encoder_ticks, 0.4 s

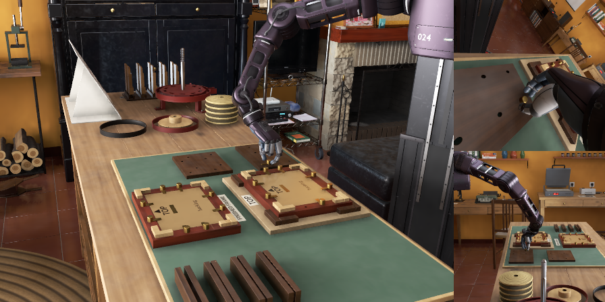R joints 65 62 -123 68 -25 49 49, 353 -348 41, 0 0 -100, -7 100 0, 21, tips 13 22 104, 20 56 105, 5 56 105, -8 34 55, -18 33 50. Torso joints 853. Base. Camera 1423 482 568, -68 -64 -35, -69 72 2
2792,2751,645,2819,1762,2609,2603,21,13,22,104,20,56,105,5,56,105,-8,34,55,-18,33,50,853,0,0,2048

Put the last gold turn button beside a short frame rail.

2779,2743,651,2804,1770,2610,2594,22,13,22,104,20,56,105,5,56,106,-9,34,55,-18,33,50,853,0,0,2048
